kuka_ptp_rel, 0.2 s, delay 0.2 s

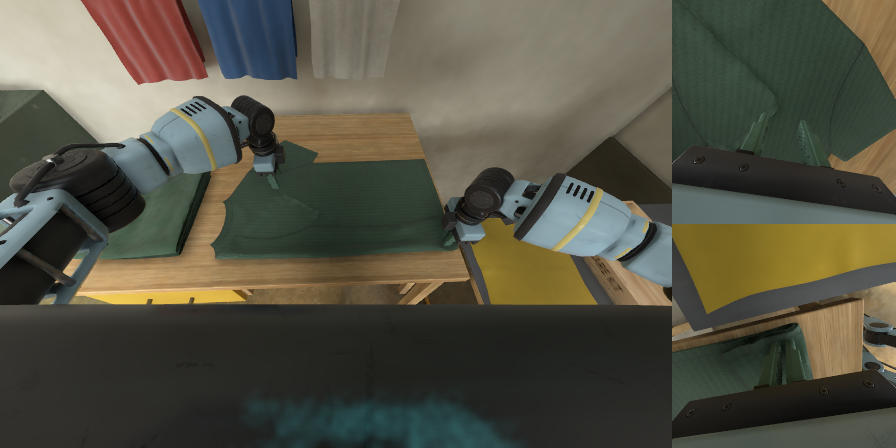R joints 78 55 -78 101 69 -79 -45, 461 -312 797, 0 -1 -100, -100 -3 0, 7. L joints 97 21 -86 59 76 -78 -50, 638 181 857, 9 -1 -100, 100 3 9, 40. Torso joints 451. Base. Head 0 57. Camera 157 0 1352, 54 0 -84, 0 -100 0

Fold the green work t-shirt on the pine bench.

R: PTP_REL {A1 -0.50, A2 1.01, A3 -0.02, A4 1.66, A5 -0.31, A6 0.15, A7 0.74}
R: GRIP(8.6)
